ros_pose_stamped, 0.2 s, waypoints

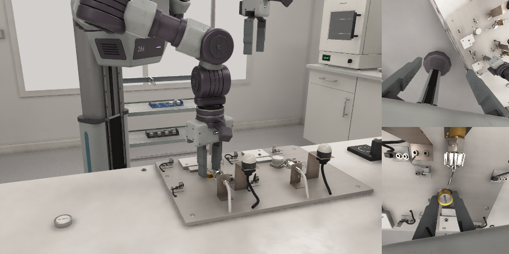R 503 -310 2, 0 0 -100, -45 -89 0, 30. L 513 -34 283, 0 0 -100, 0 -100 0, 104. Camera 802 -965 344, -45 84 -29, 88 47 0
right_pose: {position: {x: 0.5032, y: -0.3103, z: 0.0021}, orientation: {x: -0.973, y: 0.232, z: 0.000, w: 0.001}}
right_gripper: {position: 0.0304}
left_pose: {position: {x: 0.5129, y: -0.0344, z: 0.2828}, orientation: {x: -1.000, y: 0.000, z: 0.001, w: 0.001}}
left_gripper: {position: 0.1040}

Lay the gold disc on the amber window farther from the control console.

right_pose: {position: {x: 0.5027, y: -0.3105, z: 0.0025}, orientation: {x: -0.973, y: 0.232, z: -0.001, w: 0.001}}
right_gripper: {position: 0.0427}
left_pose: {position: {x: 0.5127, y: -0.0342, z: 0.2829}, orientation: {x: -1.000, y: 0.000, z: 0.001, w: 0.001}}
